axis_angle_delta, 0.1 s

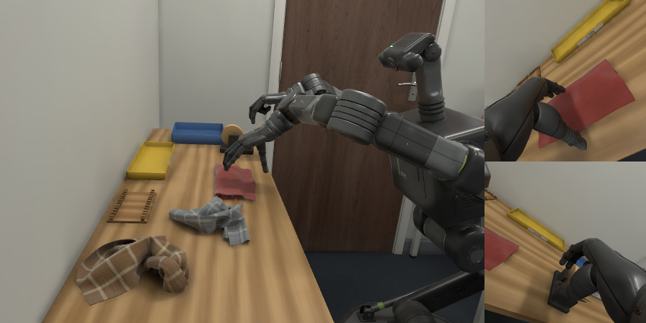R 527 -335 933, 42 -3 -91, 90 -7 42, 30, tips 15 24 124, 24 69 125, 6 70 125, -10 40 66, -21 39 59. L 589 -97 851, 9 -1 -100, -100 3 -9, 96, tips 20 11 124, 21 -102 125, 4 -107 126, -13 -107 122, -29 -103 103. Base. Camera 710 984 1231, -9 -94 -32, -100 8 6

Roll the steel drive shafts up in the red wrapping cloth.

right position: 0.0 0.0 0.0; gripper: 3.0; thumb: 0.0 -0.1 0.0; index: 0.0 0.1 0.0; middle: 0.0 0.0 0.0; ring: 0.0 0.0 0.0; little: 0.0 0.0 0.0
left position: 0.4 0.0 0.0; gripper: 8.9; thumb: -0.6 -0.7 0.1; index: 0.0 0.3 0.0; middle: 0.0 0.6 0.0; ring: 0.0 0.6 0.0; little: 0.1 0.3 0.2
base: 0.0 0.0 0.0
